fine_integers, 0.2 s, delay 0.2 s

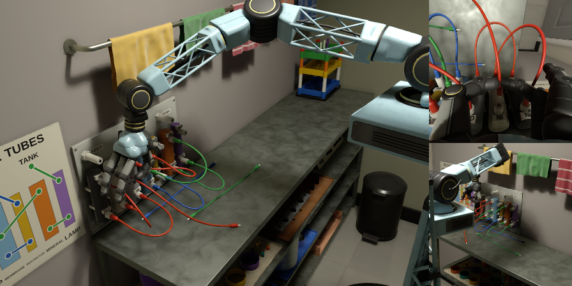R 670 605 210, 3 13 -99, -15 98 13, 0, tips 0 -14 158, 30 95 176, 0 10 161, -30 95 176. Base. Camera -221 1161 867, 62 -64 -46, -73 -68 -4
66970,60457,20975,-2335,30818,2019,31,0,-1398,15819,3034,9528,17598,0,963,16087,-3034,9550,17558,0,0,0

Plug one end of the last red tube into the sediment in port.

68066,60614,21833,-1843,30830,2000,0,0,-1055,15662,3034,9683,17552,0,319,15732,-3034,9685,17545,2,0,-2
